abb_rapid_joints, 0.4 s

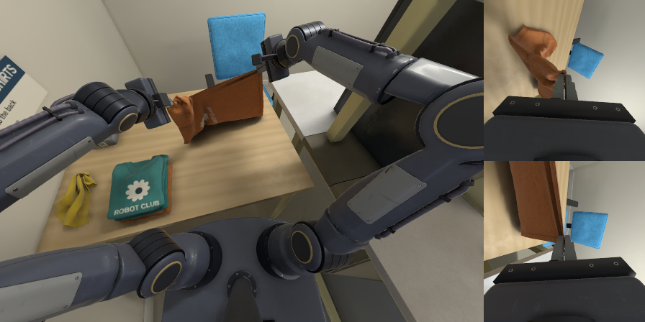R joints -3 17 16 86 -25 34 -91, 609 -120 278, 72 29 -62, 57 27 78, 3. L joints -38 -10 -17 117 -52 31 145, 471 185 262, 81 -12 -57, 59 23 78, 3. Torso joints 386. Base. Head -5 58. Camera 40 -6 586, 53 -5 -85, -9 -100 0
T_ROB_R: MoveAbsJ [-3.4,17.1,16.4,85.6,-24.9,34.0,-90.6], vmax, fine, tool0;
T_ROB_R: g_MoveTo 2.6;
T_ROB_L: MoveAbsJ [-38.3,-10.0,-16.8,116.7,-51.7,31.4,145.3], vmax, fine, tool0;
T_ROB_L: g_MoveTo 2.5;
Set_torso [386.5];
Set_base [0.0,0.0,0.0];
Set_head [-4.9,58.0];

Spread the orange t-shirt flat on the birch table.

T_ROB_R: MoveAbsJ [-3.1,16.3,16.4,86.8,-24.7,34.5,-90.8], vmax, fine, tool0;
T_ROB_R: g_MoveTo 0.0;
T_ROB_L: MoveAbsJ [-38.1,-10.1,-15.9,117.5,-51.9,32.5,146.7], vmax, fine, tool0;
T_ROB_L: g_MoveTo 0.0;
Set_base [0.0,0.1,0.0];
